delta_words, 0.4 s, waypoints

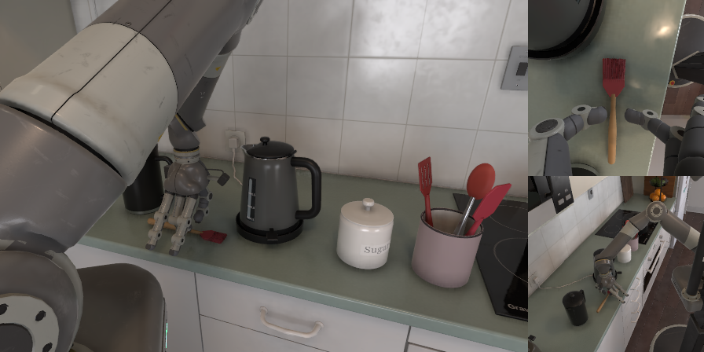R -181 450 727, -1 100 -2, -35 -2 -94, 26, tips 0 -26 158, 30 125 157, 0 23 160, -30 125 157. Camera 479, 0 40 92, 100 1 0

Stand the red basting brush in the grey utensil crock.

R down 3 away 3 ccw 1t500500500i500500499m500500500r500500499
